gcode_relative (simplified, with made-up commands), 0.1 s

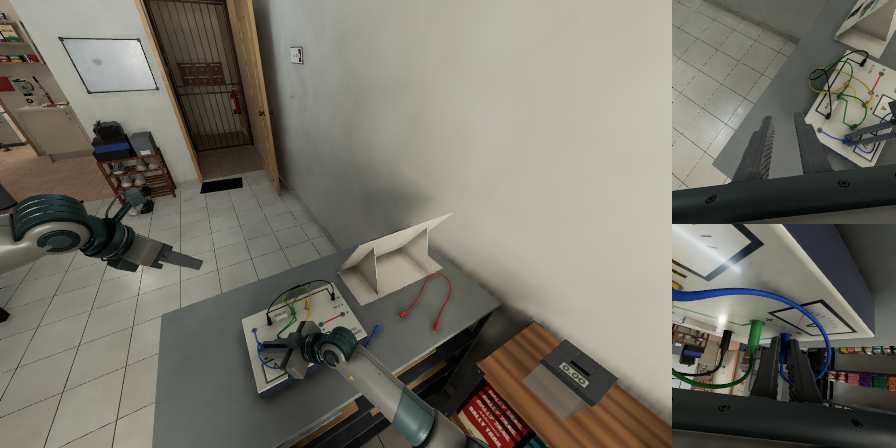R 509 157 73, 33 78 -53, -92 39 0, 11. L 597 303 348, 50 -27 -82, -48 -88 0, 28. Base. Camera 140 -7 767, 81 -8 -58, -10 -99 0

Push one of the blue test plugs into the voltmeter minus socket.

T1 G91 G1 X0.0 Y0.1 Z0.5 A0.0 B0.0 C0.0 S26.1
T2 G91 G1 X0.3 Y0.3 Z-0.2
